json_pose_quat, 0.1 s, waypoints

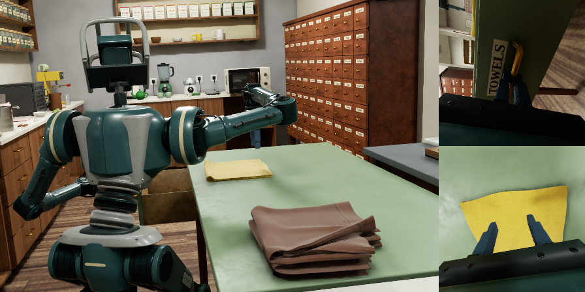R 482 -336 904, 1 0 -100, -92 -40 0, 55. L 438 190 705, 36 -91 -23, -8 21 -97, 10. Base. Camera -1273 -661 1238, 95 26 -18, 25 -97 -6
{"right": {"position": [0.482, -0.336, 0.904], "rotation": [0.002, -0.837, 0.547, -0.002], "gripper": 0.055}, "left": {"position": [0.438, 0.190, 0.705], "rotation": [0.116, -0.146, 0.770, -0.611], "gripper": 0.010}, "base": [0.000, 0.000, 0.000]}

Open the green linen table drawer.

{"right": {"position": [0.483, -0.335, 0.903], "rotation": [0.007, -0.834, 0.552, -0.002]}, "left": {"position": [0.435, 0.202, 0.705], "rotation": [0.113, -0.144, 0.769, -0.613], "gripper": 0.000}}
